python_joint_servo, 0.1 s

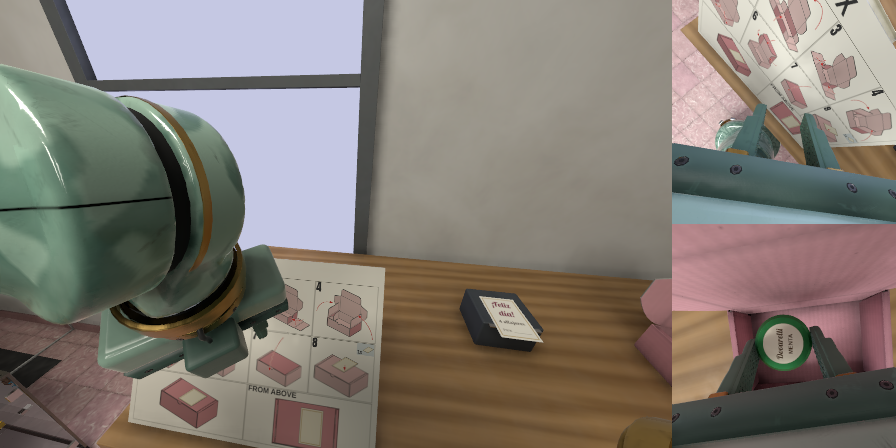R joints 143 124 -72 60 97 -125 9, 51 -832 125, 32 -24 -92, -66 -75 -3, 57. L joints 125 11 -79 118 134 -116 149, 374 -26 262, 39 -8 -92, 1 -100 10, 40. Torso joints 268. Base. Camera 176 -44 484, 79 -42 -44, -47 -88 0
right.servo_j([2.496, 2.165, -1.253, 1.049, 1.698, -2.186, 0.159])
right.gripper.move(0.057)
left.servo_j([2.189, 0.186, -1.385, 2.058, 2.334, -2.016, 2.601])
left.gripper.move(0.040)
torso.move(0.268)
base.move(0.000, 0.000, 0.000)

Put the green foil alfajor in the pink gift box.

right.servo_j([2.431, 2.071, -1.143, 0.765, 1.490, -1.980, -0.073])
right.gripper.move(0.055)
left.servo_j([2.190, 0.186, -1.386, 2.057, 2.336, -2.017, 2.600])
